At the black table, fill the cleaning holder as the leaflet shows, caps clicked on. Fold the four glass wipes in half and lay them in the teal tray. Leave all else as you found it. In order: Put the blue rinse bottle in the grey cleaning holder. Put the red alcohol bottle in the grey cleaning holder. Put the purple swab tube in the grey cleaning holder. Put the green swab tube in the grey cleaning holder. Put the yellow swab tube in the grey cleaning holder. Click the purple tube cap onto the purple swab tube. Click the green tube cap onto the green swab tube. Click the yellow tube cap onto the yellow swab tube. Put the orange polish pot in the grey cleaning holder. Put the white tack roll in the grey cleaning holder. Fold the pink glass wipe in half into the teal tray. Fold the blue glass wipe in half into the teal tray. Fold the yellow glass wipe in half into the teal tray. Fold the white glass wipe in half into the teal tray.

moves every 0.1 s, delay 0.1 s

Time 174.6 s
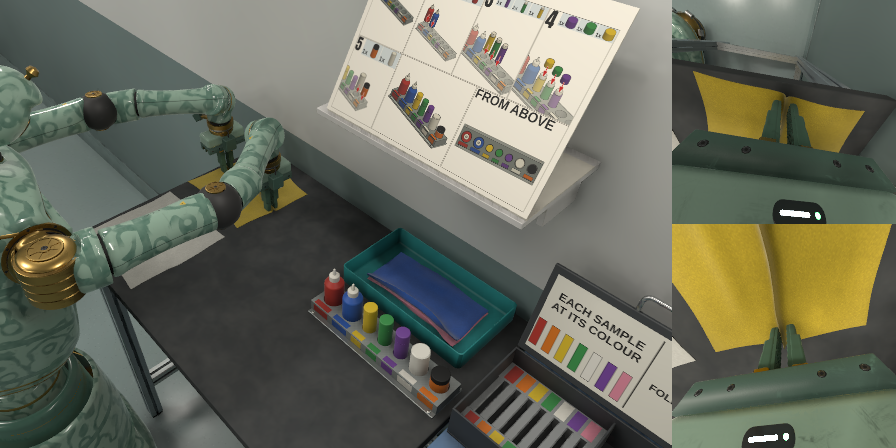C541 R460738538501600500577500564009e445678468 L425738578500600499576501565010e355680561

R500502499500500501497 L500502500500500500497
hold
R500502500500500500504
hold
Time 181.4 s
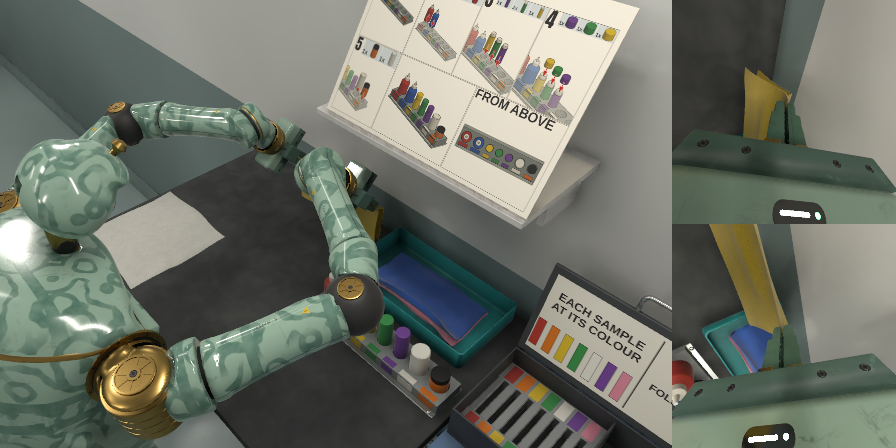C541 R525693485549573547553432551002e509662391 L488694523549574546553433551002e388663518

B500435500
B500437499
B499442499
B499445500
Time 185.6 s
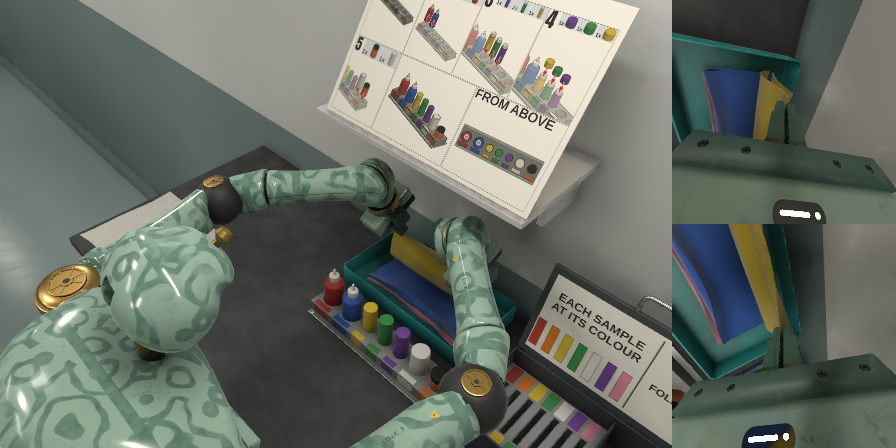C541 R575712446534588533563452561002e549669356 L537713485535588532564453561002e446672465

R488513489495500506500 L487513489495499506500
R489513489495500506500 L488513489495500506500
R488513489495500506500 L489513489494500506500
R489513490495500506500 L489514490494500506500
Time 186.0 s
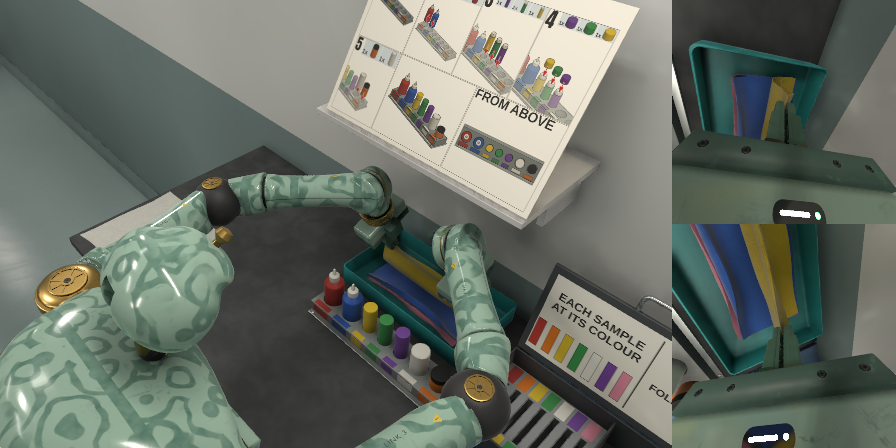C541 R570718442528592527567461564002e550670355 L533718481528592526567462564002e445673465

R489513490494500506500 L489514490495500506500e500501500
R489514490494500505500 L489514490495500506500
R490514490495500505500 L489513491495500506500
R490514491495500506500 L490513491495500506500
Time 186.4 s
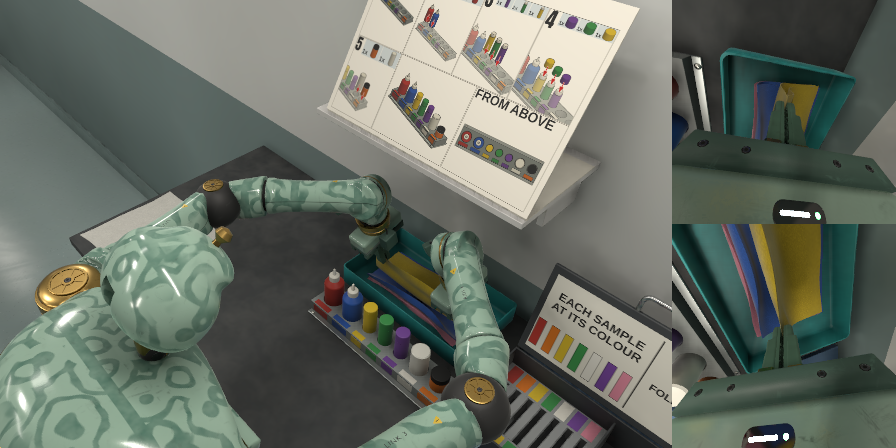C541 R565725437519596518570474567002e550673355 L528726476519597517570475567002e445675465

R491513491495500506500 L491513492495500505500
R492512492495500505500 L491513492495500505500
R493510494496500504500 L493510494496500505500
R494507495497500503500 L495507496497500504500
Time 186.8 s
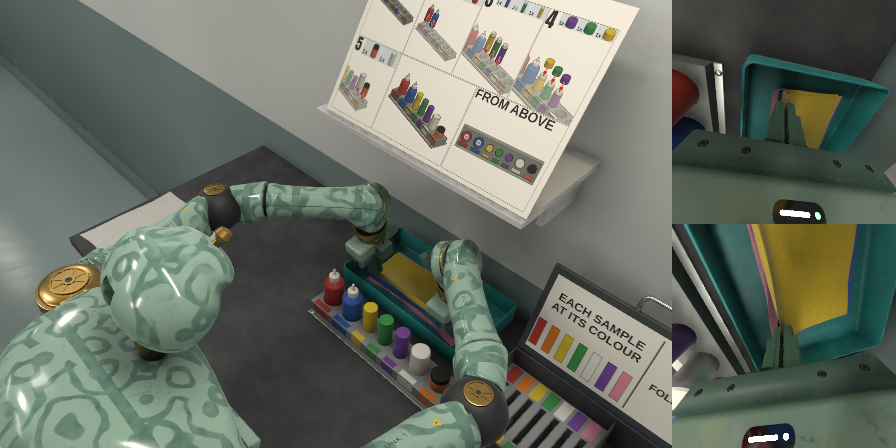C541 R562730434512599512571483568002e550674356 L524731473512599511572484568002e445677465

R497504497498500502500 L497504497498500502500
L498502498
hold
hold
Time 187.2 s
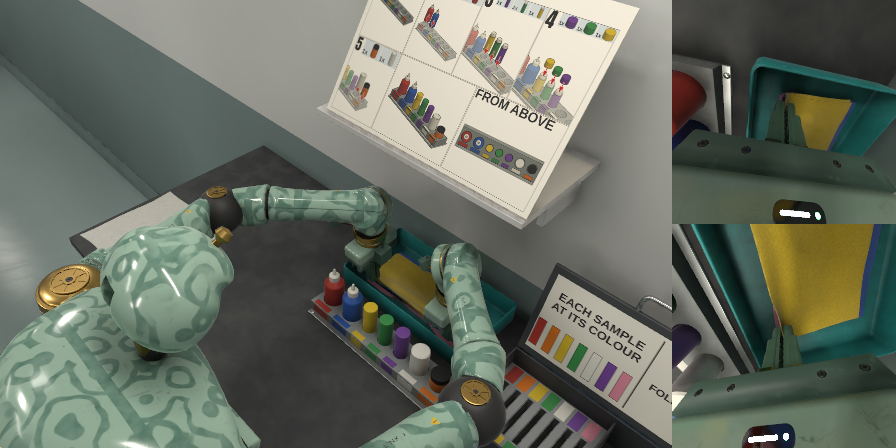C541 R561733433509599508572488569002e549675356 L523733472509599508572489568002e446678465

R499499499
hold
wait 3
R500499499
R501499499
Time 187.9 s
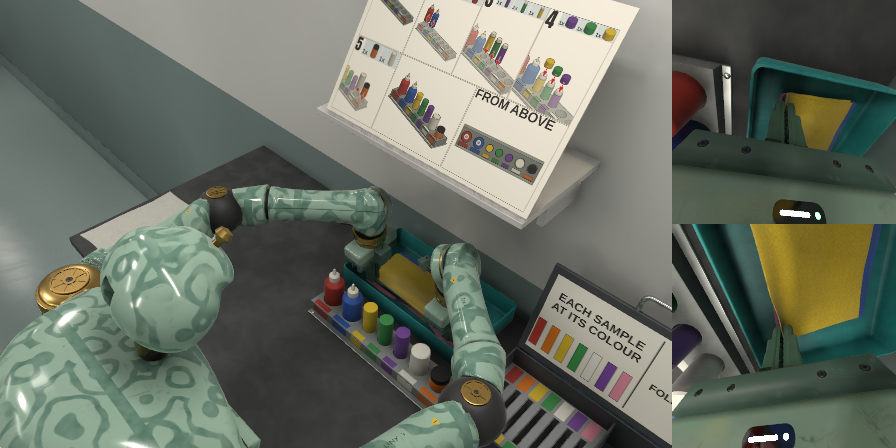C541 R560733433509599508572488569002e549675356 L523733472509599508572489568002e446678465

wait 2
L499499500
hold
R499499499500500500510 L499499500500500500510
R499499499500500500508 L500499500500500500508
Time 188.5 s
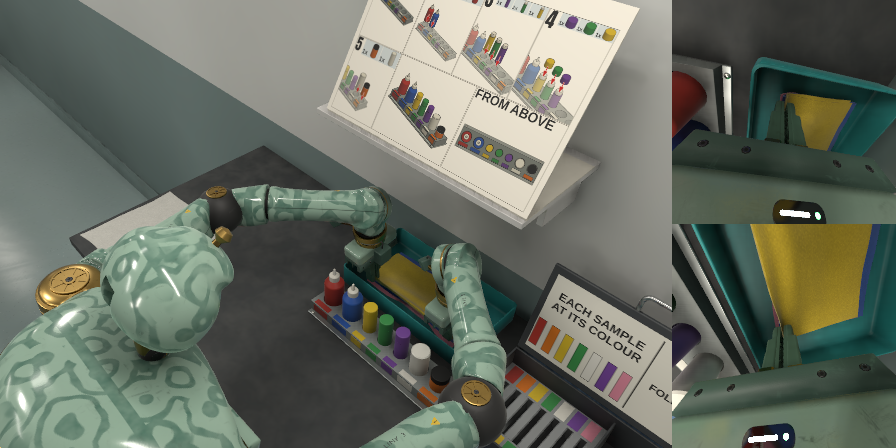C541 R561733433509599509572488569011e549675356 L523733472509599508572488568008e445678465

hold
R500500500
hold
hold
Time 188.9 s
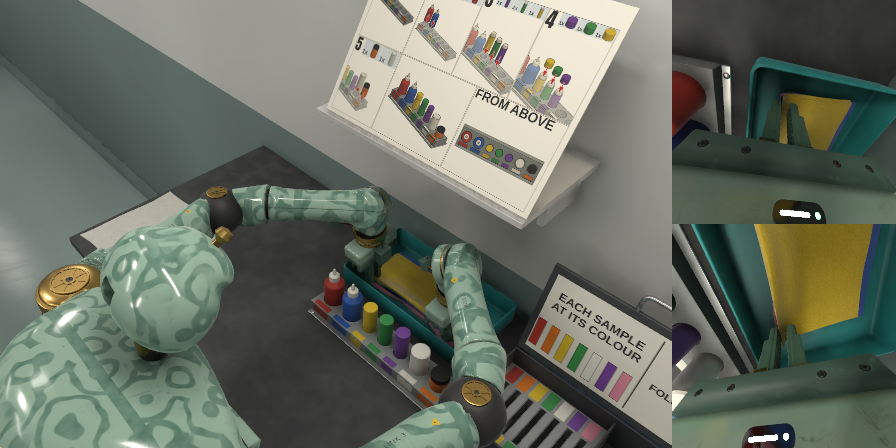C541 R561733433509599508572488569010e549675356 L523733472509599508572489568010e446678465

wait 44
R499499499500500500510 L499499499500500500510
hold
R500499500
R500499500
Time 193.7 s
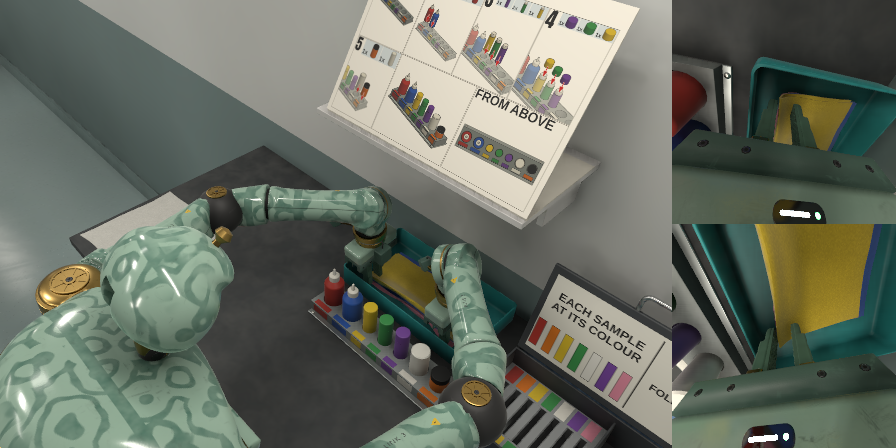C541 R561733433509599508572488569020e549675356 L523733472508599508572489568020e446678465

R499499500500500500506 L500500500500500500506
hold
hold
hold
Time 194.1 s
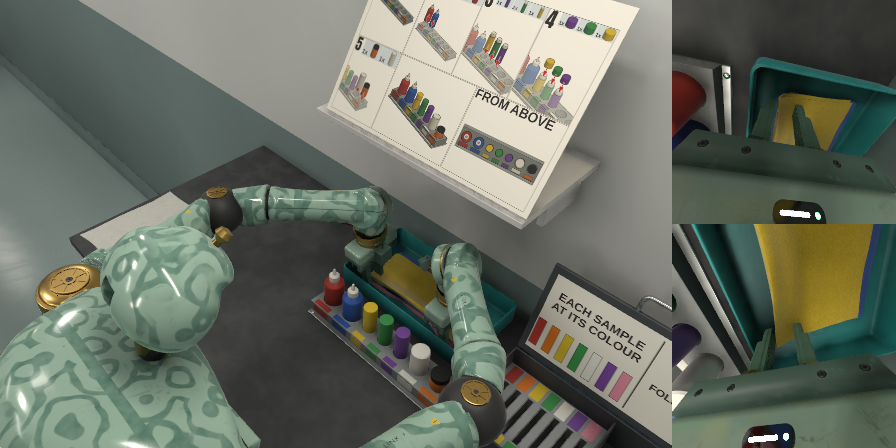C541 R561733433509599508572488569026e549675356 L523733472508599507572489568026e446678465

R500496499 L499496500
R500493499 L499493500
R500488500500500500503 L500487500500500500503
R500483500501500499511 L500482500501500499511
R501479501503500497500 L501478501503500497500
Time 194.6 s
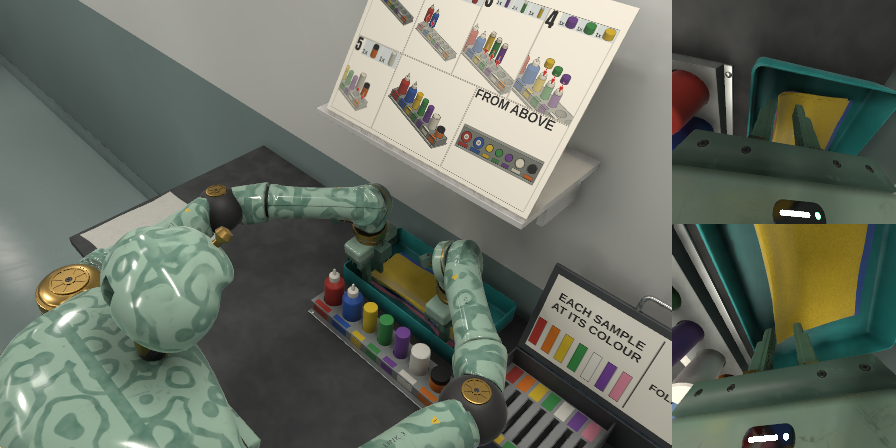C541 R561730433509599508572488569029e549674356 L523730472508599507572489568029e446677465

R501477501504500495506 L501478501504500495506
R501480501504500495500e504495492 L501481501505500495500
R501484501504500496503e503497494 L501485500504500496503
R501491500503500497500 L501490501503500497500
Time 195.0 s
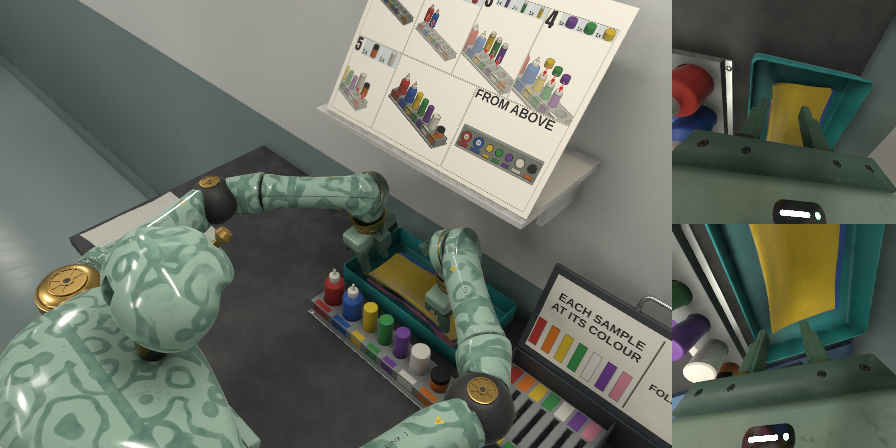C541 R561720433516598515570479568046e551669353 L524721472515598514571479567046e443672467

R500493500502500498500 L501492500
hold
L500499500500500499500
hold
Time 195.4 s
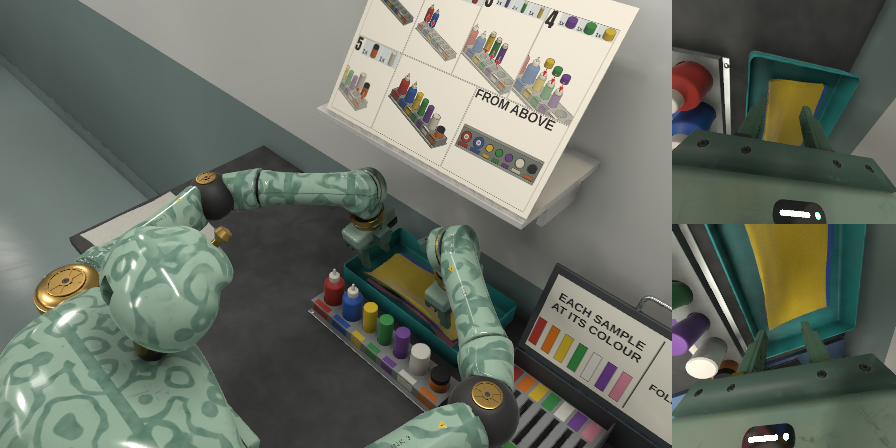C541 R562718434518597517570476567046e551669352 L524718473517597516571477567046e442671467

R499499500
L499499499
B500503500
B500510500
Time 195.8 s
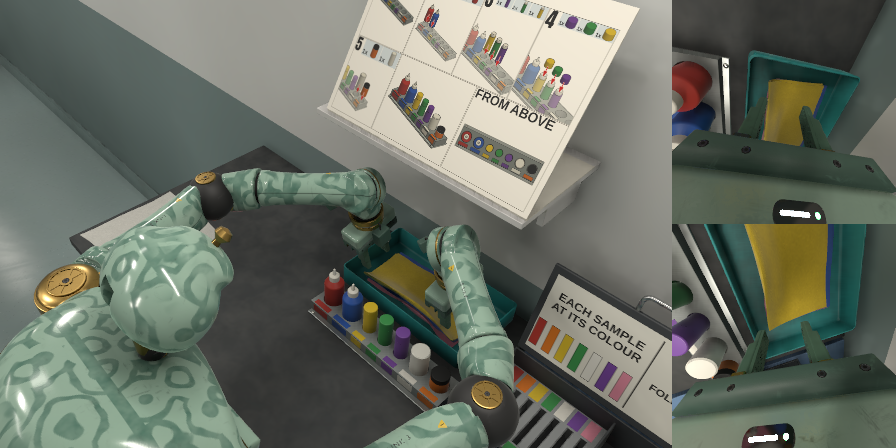C541 R562718434518597517570476567046e551669353 L524718473518597516570476567046e442671468

B500518500
B500525500
B500531500
B500538500
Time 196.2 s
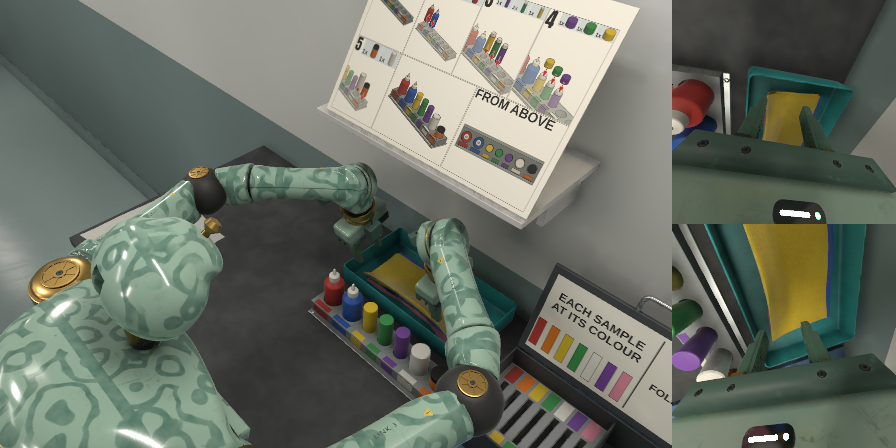C541 R555718440518597517570476567046e544669360 L518718479518597516570476567046e434671475

B500544500
B500550500
B500555500
B500560500
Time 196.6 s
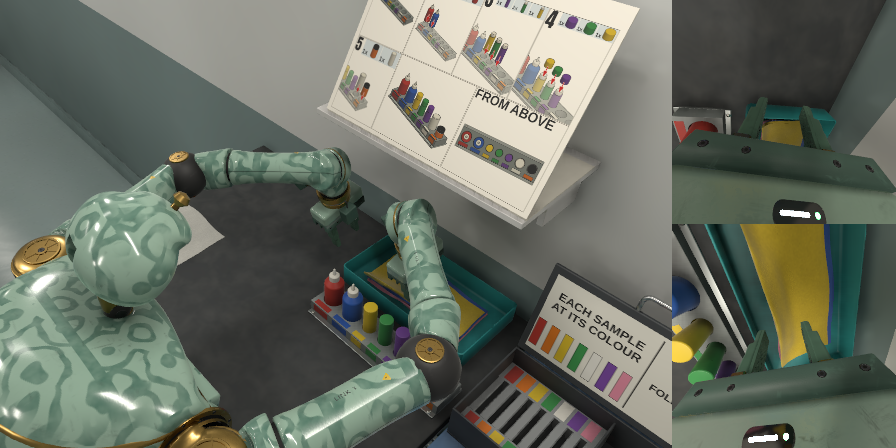C541 R541718455518597517570476567046e529669376 L504718494518597516570476567046e419671491

B499563500
B499566500
B500568500
B500570500
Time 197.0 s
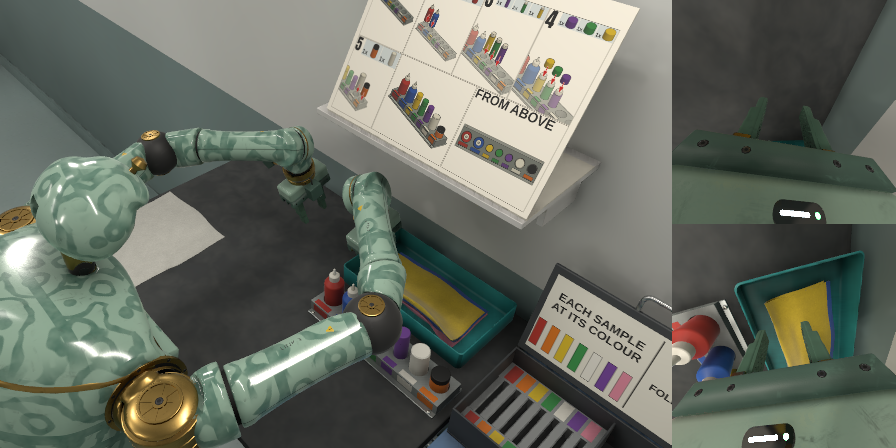C541 R522718475518597517570476567046e508669397 L484718514518597516570476567046e399671512

B500570500
B500570500
B500569500
B500566500
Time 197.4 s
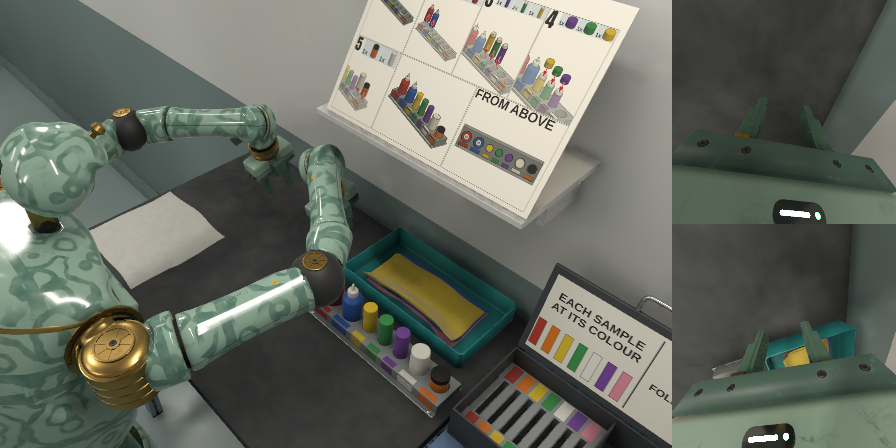C541 R503718495518597517570476567046e492669414 L465718534518597516570476567046e383671529

B500564500
B499561501
B499557500
B500552500
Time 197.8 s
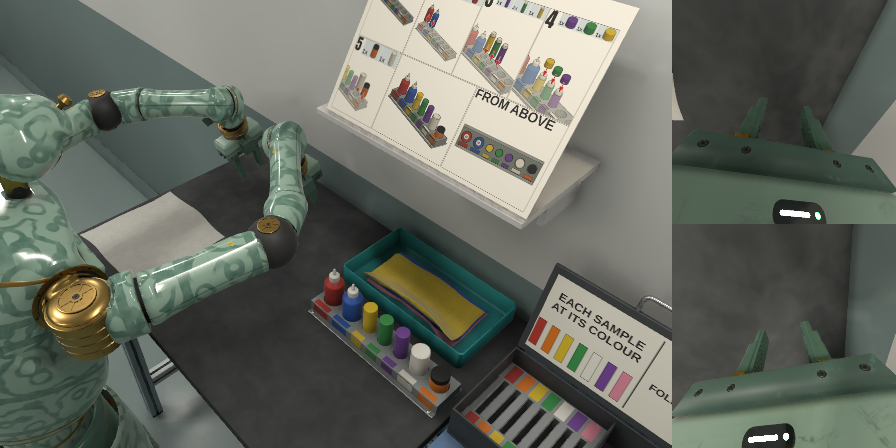C541 R483718516518597517570476567046e472669434 L445719555518597516570476567046e363671549

B500548500
B500541500
B500535500
B500528500
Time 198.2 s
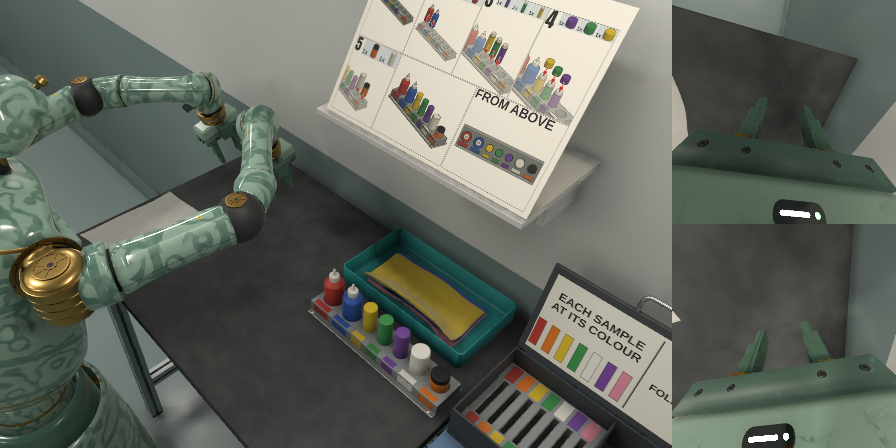C541 R466718533518597517570476567046e455669452 L429718572518597516570476567046e345671567

B500521500
B500514500
B500507500
hold
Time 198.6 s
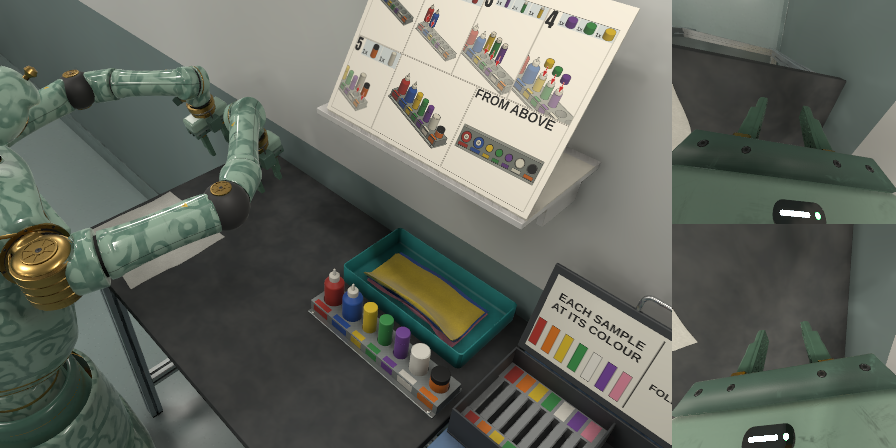C541 R461718538518597517570476567046e451669457 L423719577518597516570476567046e341671571

hold
hold
hold
R496499496 L496499496
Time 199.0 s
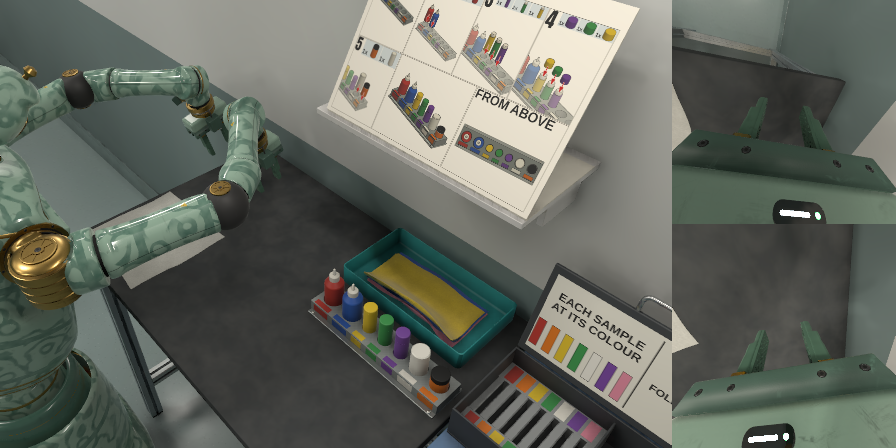C541 R461718538518597517570476567046e450669457 L423718577518597516570476567046e341671572

R491499492499500501500 L491499492499500501500
R483498485498500502500 L482499486498500502500
R476498479497500503500 L475500479497500503500
R470498474497499503500 L469499473496499504500
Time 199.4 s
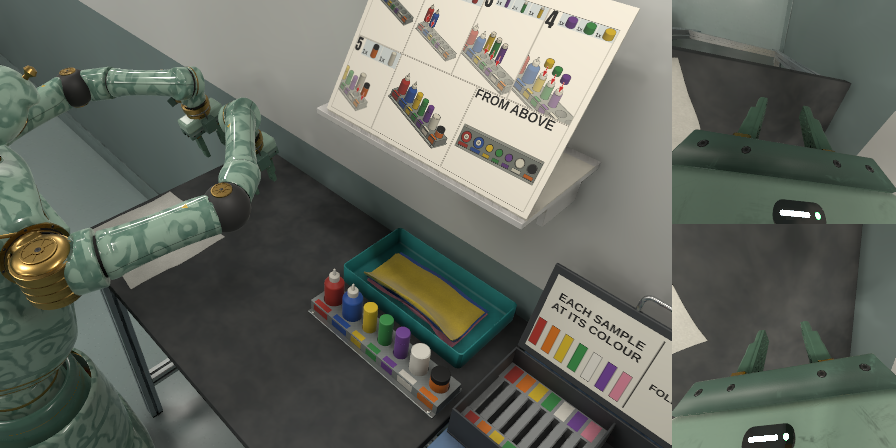C541 R455718534516598515570478568046e453668453 L418718573516598514571478567046e336670575

R467498471496499504500 L465499470496499504500
R466499469496500504500 L464499469496500505500
R465499469495500504500 L463500469496500505500
R465498469495499505500 L464499469496499505500
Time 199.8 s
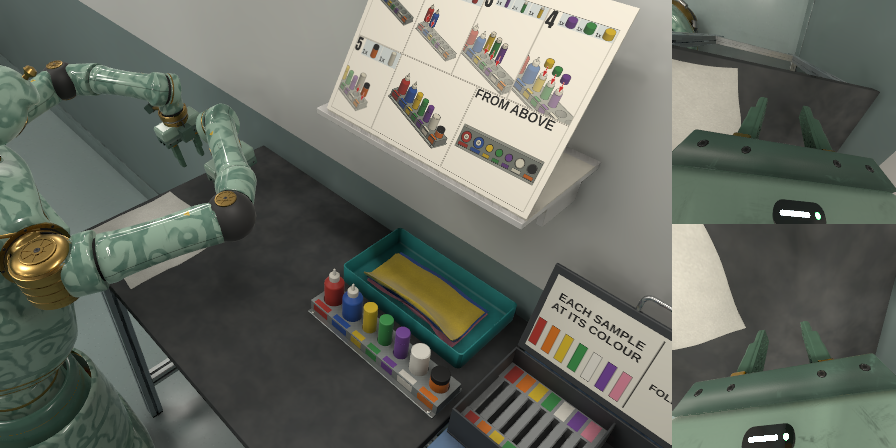C541 R441718521511599510571485569046e456667445 L403718560511599509571486569046e327667578

R464498469495499505500 L463499469495499505500
R464501469496500504500 L463501469495500505500
R465503470496500504500e503509492 L464503469496500505500
R466506470496500504500 L466506469496499504500
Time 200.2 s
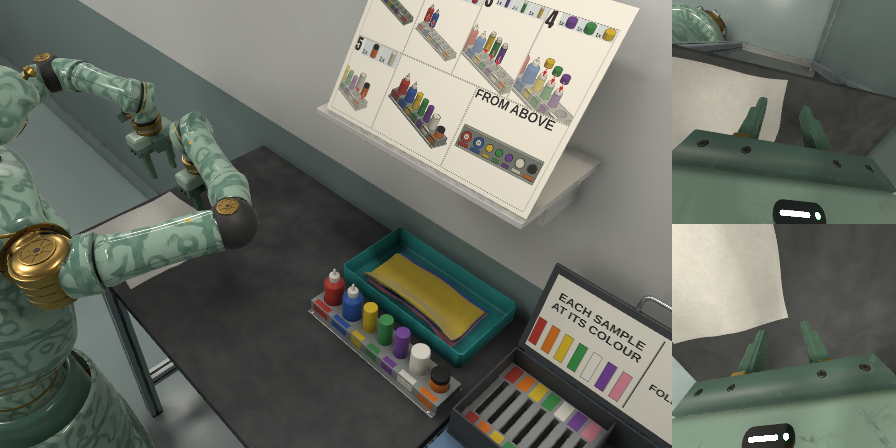C541 R426718507505600505571493570046e457668441 L388718546505600504571494570046e321664580

R468510470497500503500 L467510469497500503500
R471512473498500502500 L470512472498500503500
R476512478498500502500 L475511477498500503500
R483509484 L482509484498500502500
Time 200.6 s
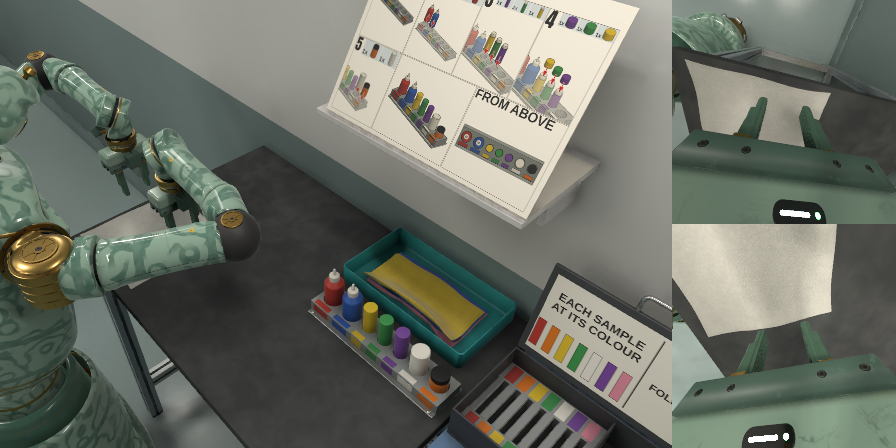C541 R414721496502600501571498570046e458672439 L376722535502600501571498570046e319664581

R490505490 L489506490
R495502495
hold
hold
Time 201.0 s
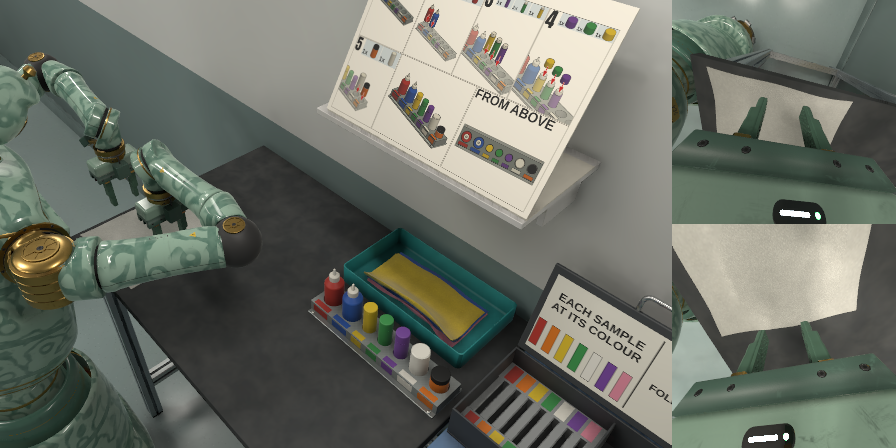C541 R409724491500600500571500570046e458674438 L371725530500600499571501570046e319665581

hold
hold
L499500499
hold
R499500501
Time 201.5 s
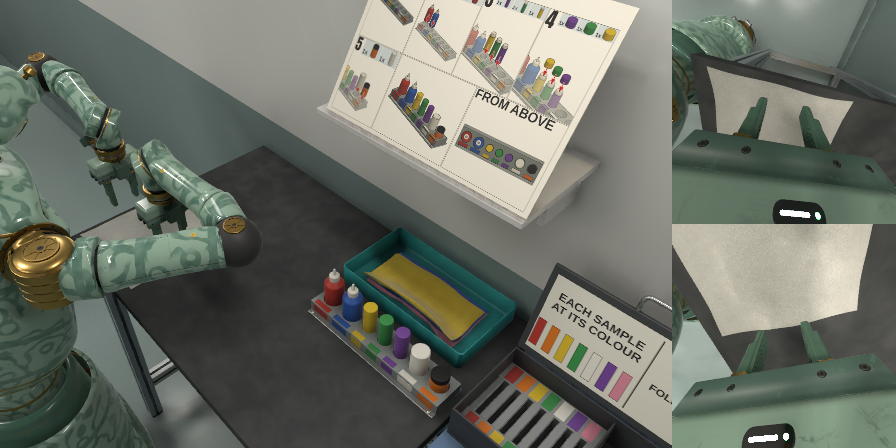C541 R409724491500600500571500570046e458674438 L371725530500600499571501570046e319665581

L500499500
hold
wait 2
R499502500 L500502499
R500505499 L500505499
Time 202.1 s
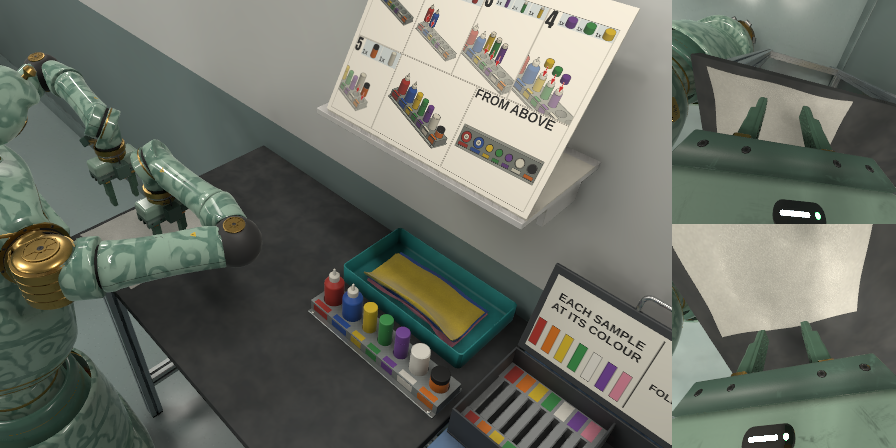C541 R409725492500600500571500570046e458675439 L371725530500600499571501570046e319665581

R500509499 L501509499
R500514499 L501513498
R500517499 L501517498
R500519498 L502518498
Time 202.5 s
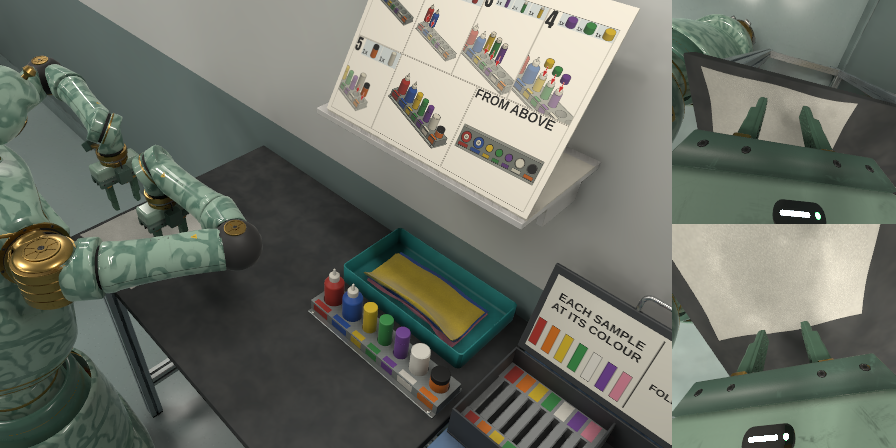C541 R409730492500600500571500570046e458678438 L371730529500600499571501570046e320669581

R500518498 L501517499
R500515499 L500515499
R500511500500500500500 L500510499
R500506500 L500506499
